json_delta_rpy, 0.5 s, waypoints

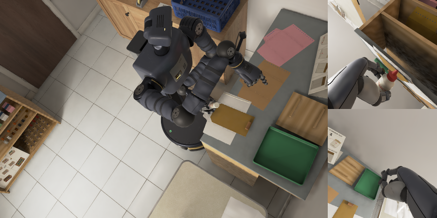R 508 35 1351, 0 0 -100, 100 0 0, 0, tips 33 78 95, 28 107 124, 6 40 64, -10 38 58, -22 37 54. L 289 8 852, 85 51 -13, -45 83 34, 32, tips 14 -21 124, 24 -67 125, 6 -68 125, -10 -43 56, -22 -42 51. Base. Camera 717 -478 2454, -40 18 -90, 81 53 -25

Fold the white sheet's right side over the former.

{"right": {"position": {"x": -0.2, "y": 1.4, "z": 0.2}, "thumb": {"thumb_x": 0.9, "thumb_y": 0.6, "thumb_z": 0.1}, "index": {"index_x": 0.3, "index_y": 3.6, "index_z": -2.5}, "middle": {"middle_x": 0.0, "middle_y": -0.9, "middle_z": 0.5}, "ring": {"ring_x": 0.0, "ring_y": 0.1, "ring_z": -0.1}, "little": {"little_x": 0.4, "little_y": 0.7, "little_z": 0.1}}, "left": {"position": {"x": 1.4, "y": -21.6, "z": -4.3}, "rotation": {"roll": -0.1, "pitch": 0.0, "yaw": -0.1}, "grip": 0.19, "thumb": {"thumb_x": 0.1, "thumb_y": -13.0, "thumb_z": -2.7}, "index": {"index_x": -1.3, "index_y": 6.4, "index_z": -1.8}, "middle": {"middle_x": -0.2, "middle_y": 5.7, "middle_z": -1.6}, "ring": {"ring_x": -0.4, "ring_y": 0.7, "ring_z": 0.5}, "little": {"little_x": 0.4, "little_y": 0.2, "little_z": 0.6}}, "base": {"forward": -0.1, "left": 0.0, "turn_left": 0.0}}
